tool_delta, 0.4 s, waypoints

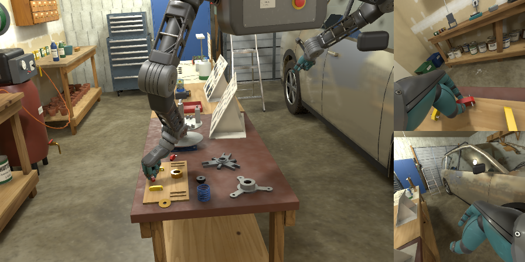R 489 384 1874, -48 74 46, 69 0 72, 26, tips 15 18 125, 15 76 126, 6 43 74, -10 41 66. L -223 668 1325, -10 99 14, 81 0 59, 0, tips 15 -35 124, 17 -56 126, 7 -43 67, -10 -40 59. Base. Camera 704, -2 34 94, 100 6 0

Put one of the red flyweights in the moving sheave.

R500500500500500500499t500499500i500500500m500500499r500500500 L516501422498498511499t502487496i502515494m500500496r500499498 B500500500
